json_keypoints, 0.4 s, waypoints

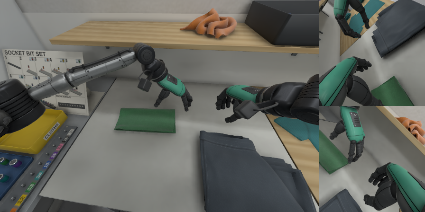R 442 -151 984, 16 5 -99, 93 34 17, 32, tips 15 23 125, 21 70 125, 4 71 125, -13 71 122, -27 72 110. L 490 20 944, 8 9 -99, -6 99 8, 96, tips 15 12 123, 21 -106 124, 4 -106 125, -12 -107 122, -28 -104 102. Base. Head 8 38. Camera 140 12 1296, 70 11 -71, 14 -99 -2
{"right": {"points": [422.8, -157.9, 1102.4, 417.3, -160.3, 979.7, 465.8, -142.4, 988.4], "thumb": [14.7, 23.1, 124.5], "index": [20.7, 70.4, 125.2], "middle": [4.0, 70.6, 125.4], "ring": [-12.5, 70.7, 121.6], "little": [-27.1, 72.3, 109.5]}, "left": {"points": [481.0, 9.3, 1063.1, 486.7, 77.6, 948.8, 493.6, -37.8, 939.1], "thumb": [14.9, 12.2, 123.0], "index": [21.0, -105.8, 124.0], "middle": [4.2, -106.2, 125.2], "ring": [-12.4, -106.8, 121.9], "little": [-28.1, -104.4, 102.2]}, "base": [0.0, 0.0, 0.000], "head": [0.140, 0.662]}

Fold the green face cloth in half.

{"right": {"points": [422.7, -157.8, 1102.4, 417.4, -160.1, 979.8, 465.6, -142.4, 988.4], "thumb": [14.8, 23.2, 123.7], "index": [20.6, 69.7, 125.2], "middle": [4.0, 70.5, 124.7], "ring": [-12.5, 70.6, 121.6], "little": [-27.1, 72.4, 109.5]}, "left": {"points": [483.7, 5.9, 1035.9, 489.7, 67.0, 920.8, 495.9, -34.5, 912.5], "thumb": [15.0, 3.7, 124.3], "index": [21.0, -97.1, 124.9], "middle": [4.3, -100.6, 125.2], "ring": [-12.3, -101.7, 122.0], "little": [-28.1, -100.4, 104.2]}}
